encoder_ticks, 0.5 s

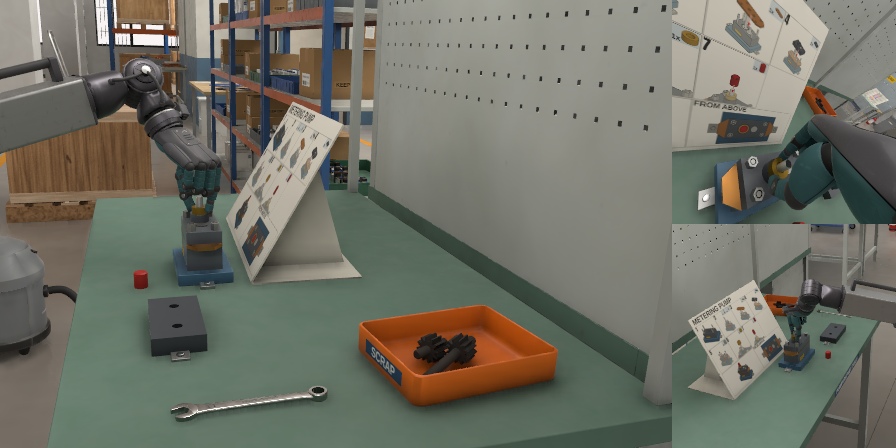R joints -39 103 172 -34 -88 65, 649 357 114, 0 1 -100, 87 -49 0, 6, tips 15 27 122, 16 64 122, 7 33 70, -8 29 65, -16 31 56. Torso joints 513. Base. Camera 848 -760 388, 3 96 -26, 100 -2 3
1608,3225,172,1664,1049,2783,6,15,27,122,16,64,122,7,33,70,-8,29,65,-16,31,56,513,0,0,2048

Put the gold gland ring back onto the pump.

1609,3226,172,1664,1049,2783,11,15,23,122,16,67,122,7,32,71,-7,28,64,-16,31,57,513,0,0,2048
